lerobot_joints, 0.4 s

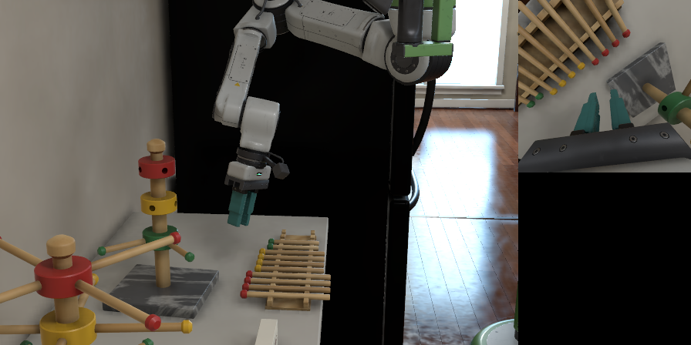R joints 54 106 -122 121 -107 46 -59, 718 -19 135, 25 6 -97, 72 66 22, 22. Torso joints 451. Base. Camera 1017 1441 671, -22 -93 -28, -97 23 -1
{"j1.pos": 54.1, "j2.pos": 106.2, "j3.pos": -121.7, "j4.pos": 121.3, "j5.pos": -107.1, "j6.pos": 46.3, "j7.pos": -58.6, "grip.pos": 23, "t1.pos": 451.4, "forward.pos": 0.0, "left.pos": 0.0, "turn_left.pos": 0.0}

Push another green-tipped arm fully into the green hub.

{"j1.pos": 66.6, "j2.pos": 105.9, "j3.pos": -124.6, "j4.pos": 125.4, "j5.pos": -101.5, "j6.pos": 49.6, "j7.pos": -106.3, "grip.pos": 23, "t1.pos": 452.0, "forward.pos": -0.1, "left.pos": 0.1, "turn_left.pos": 0.0}
